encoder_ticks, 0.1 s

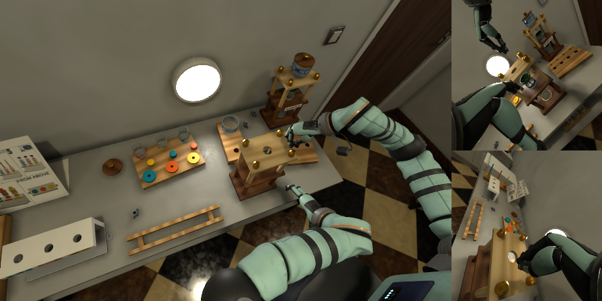R joints 76 51 -36 101 105 -105 58, 530 -122 409, 1 1 -100, 83 55 1, 0, tips 13 37 104, 20 41 105, 5 41 105. L joints 111 40 -82 128 97 -97 132, 363 -26 334, 0 0 -100, -97 25 0, 81, tips 12 31 89, 18 -110 89, 3 -110 91. Torso joints 287. Base. Camera 391 287 965, 37 -34 -87, -58 -81 7
2911,2623,1644,3193,3240,859,2706,0,13,37,104,20,41,105,5,41,105,3316,2498,1112,3503,3155,946,3550,81,12,31,89,18,-110,89,3,-110,91,287,0,0,2048

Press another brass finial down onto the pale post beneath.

2855,2658,1671,3219,3251,882,2649,0,13,39,103,19,39,104,5,40,104,3316,2499,1111,3504,3155,946,3551,81,13,32,89,18,-111,89,3,-111,91,287,0,0,2048
